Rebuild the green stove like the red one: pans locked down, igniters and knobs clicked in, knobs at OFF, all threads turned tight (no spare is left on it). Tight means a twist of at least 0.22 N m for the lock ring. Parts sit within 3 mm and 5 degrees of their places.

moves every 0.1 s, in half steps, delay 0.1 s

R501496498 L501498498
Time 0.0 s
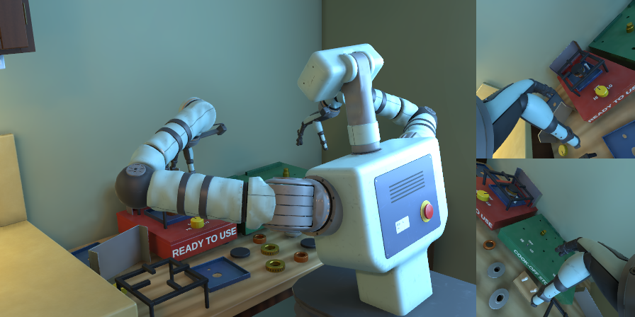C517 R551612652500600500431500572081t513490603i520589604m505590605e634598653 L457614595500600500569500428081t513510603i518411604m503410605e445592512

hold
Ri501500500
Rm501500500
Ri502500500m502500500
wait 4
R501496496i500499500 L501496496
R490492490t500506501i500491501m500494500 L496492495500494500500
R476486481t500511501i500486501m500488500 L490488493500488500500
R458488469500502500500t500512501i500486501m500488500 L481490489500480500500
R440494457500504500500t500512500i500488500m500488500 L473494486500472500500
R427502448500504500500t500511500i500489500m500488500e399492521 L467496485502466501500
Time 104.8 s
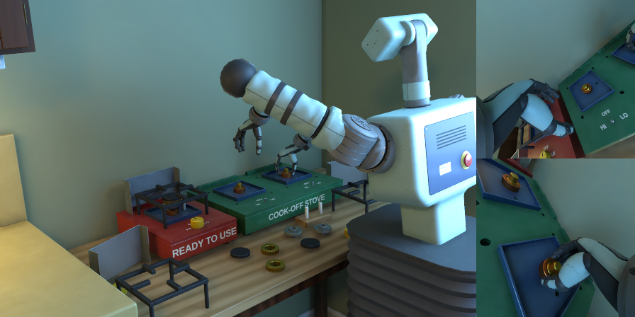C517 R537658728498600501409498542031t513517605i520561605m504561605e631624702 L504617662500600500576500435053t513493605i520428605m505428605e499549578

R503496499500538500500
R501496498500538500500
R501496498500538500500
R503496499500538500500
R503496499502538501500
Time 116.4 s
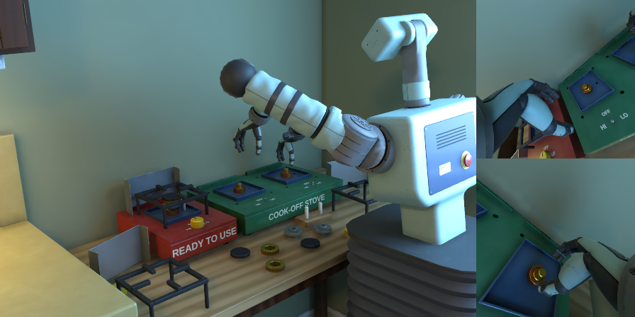C517 R537647728499600502453497588053t513507604i520572605m506572605e621624697 L504617662500600500576500435053t513493605i520428605m505428605e499549578

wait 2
Ri499501500m500499500
Rt500496501i498505501m499490497
Rt500490500i496511500m499475484
Rt500486499i494514498m499470469
Rt500487498i494512498m500477466
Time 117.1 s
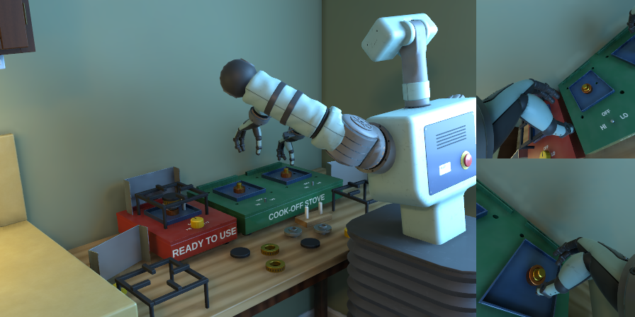C517 R537646728499600502453497588054t513500605i517580606m505554596e621624697 L504617662500600500576500435053t513493605i520428605m505428605e499549578

Ri498507499m500490475
Ri498503499m501496489
Rm501498494
Ri499500500m501499496
Rm500500497
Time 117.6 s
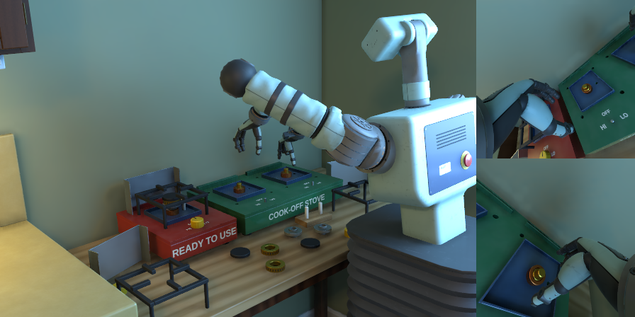C517 R537646728499600502453497588059t512490603i513587605m505537565e621624697 L504617662500600500576500435053t513493605i520428605m505428605e499549578

hold
hold
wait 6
R503492495500496500500t500510501i500496501
R507486490500488500500t500515501i500490501
R513484477500478500500t500516501i500489501
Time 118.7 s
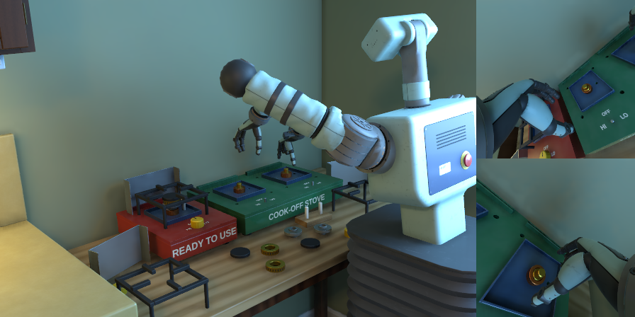C517 R537646728499600502452497588058t513492603i513588604m505537563e621624698 L504617662500600500576500435053t513493605i520428605m505428605e499549578

R519484465500468500500t500514500i500487500
R525486449500456500500t500506500i500488500
R530490438500446500500t500506500i500489500
R532494432499440502500t500504500i500495500
R533500430498436499500t500505500i500497500
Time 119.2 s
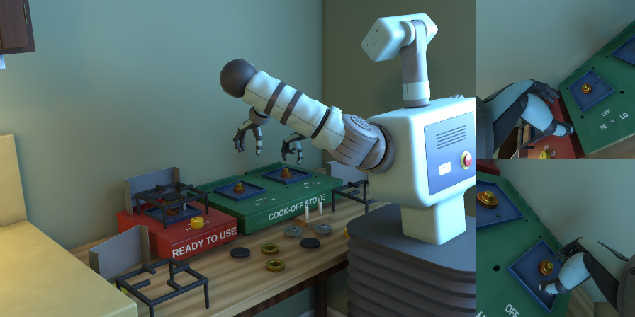C517 R542643716498600503425497566031t513509604i513569605m505537563e631627700 L504617662500600500576500435053t513493605i520428605m505428605e499549578

R533504430498436499500t501516498i501486498m500500498
R533506430497436501500t500499500i500499500m500499500
R532508428497436501500t500497500m500500501
R532512428500438500500m500500501
R533516430500436500500
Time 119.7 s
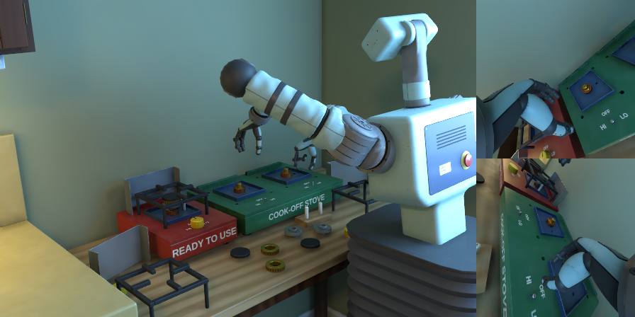C517 R551645697497600501401497511021t513516604i513563605m505536562e643631701 L504617662500600500576500435053t513493605i520428605m505428605e499549578

R532520432498436499500
R531528434498438499500
R527532439497440501500e504524483
R520534453497450501500
R514532469498464499500
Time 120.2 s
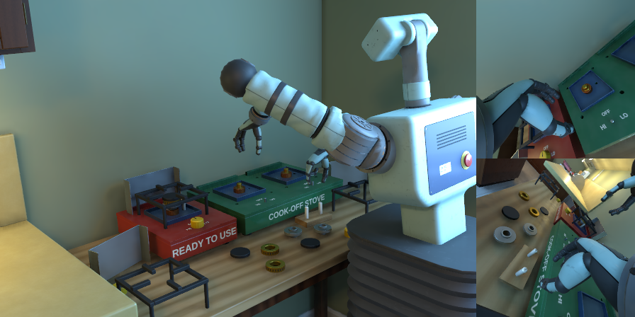C517 R559652679497600499411496454025t513513604i513565605m505537563e647635698 L504617662500600500576500435053t513493605i520428605m505428605e499549578

R510526482498476499500
R503518492500486500500
R502510497
hold
R501496498500500500500
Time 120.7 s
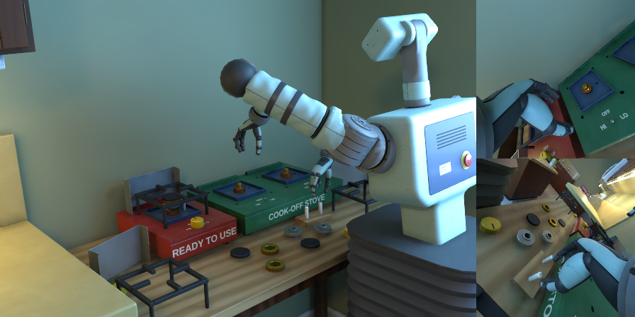C517 R561659674497600498423496436025t513513604i513565605m505537563e647638696 L504617662500600500576500435053t513493605i520428605m505428605e499549578

hold
R500500500t500503500i500497500
R502514501t500505500i500495500
R503530502
R503536502t500504500i500495500
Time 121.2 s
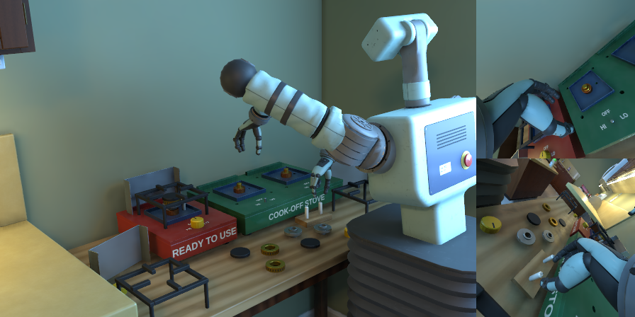C517 R561661675497600498423496436022t513515604i513563605m505537563e648639695 L504617662500600500576500435053t513493605i520428605m505428605e499549578

R503536499t500503500i500495500
R501530498t500503500i500495500
R501520498t500503500i500495500
R501508498t500503500i500495500e497510491
R501500498t500504500i500495500
